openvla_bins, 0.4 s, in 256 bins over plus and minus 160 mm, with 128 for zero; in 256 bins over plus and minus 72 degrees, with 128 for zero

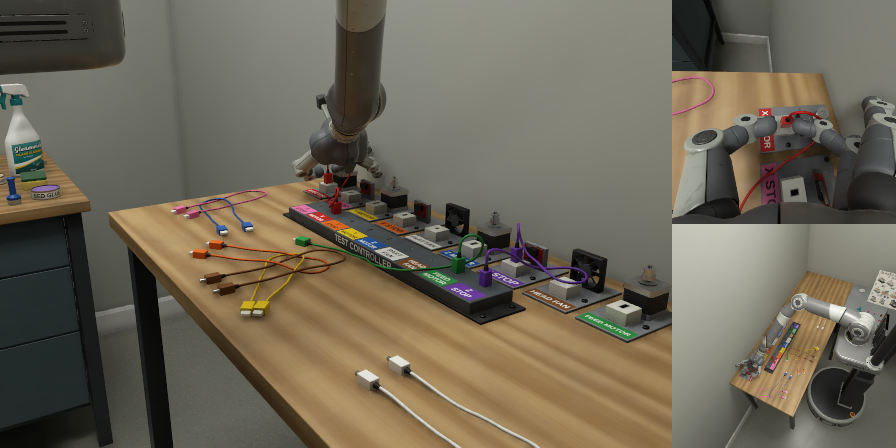R -20 -110 1380, -20 37 91, 92 -25 31, 18, tips 0 -21 158, 30 107 170, 0 20 160, -30 107 170. Base. Camera 378, -1 -95 -31

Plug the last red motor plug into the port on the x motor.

120 118 102 125 130 124 33 128 128 128 128 136 121 128 127 129 128 139 117 128 128 128
